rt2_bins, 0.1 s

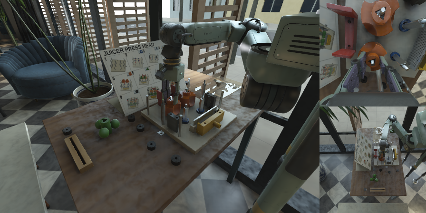R 530 51 94, 0 0 -100, -99 -16 0, 34. Base. Camera 131 457 422, 64 -55 -54, -66 -75 -1

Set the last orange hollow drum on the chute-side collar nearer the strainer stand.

0 128 128 128 128 128 128 145 128 128 128
